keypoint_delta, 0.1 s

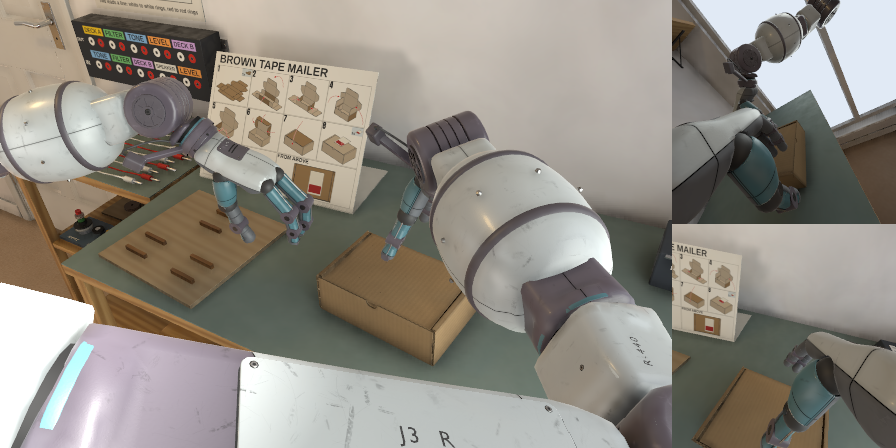R 88 556 725, -35 93 9, 58 14 80, 112, tips 21 -9 153, 30 124 155, 6 123 154. L -137 531 710, 21 98 -6, -93 22 31, 65, tips 21 -15 153, 30 -100 154, 5 -101 154. Base. Camera 710, -4 59 81, 100 6 0

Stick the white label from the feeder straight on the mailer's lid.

R500500500513503518487497481t500497499i494504498m501442466 L500500500496501501504499498t500500500i500500500 B500500500
